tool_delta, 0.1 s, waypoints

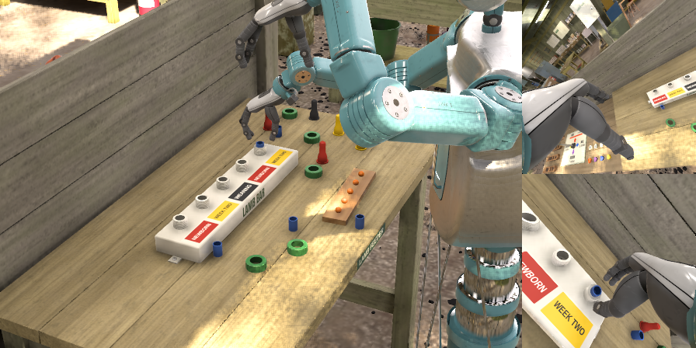R -24 991 2004, -1 100 0, -95 -1 30, 46, tips 15 16 124, 24 77 125, 6 77 125. L 15 557 1430, 0 100 0, 99 0 -16, 96, tips 15 12 123, 21 -106 124, 4 -106 125. Base. Camera 1087, -1 48 87, 100 2 0

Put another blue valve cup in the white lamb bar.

R435501496499500500499t500500500i500500499m500500500 L500500500500500500500
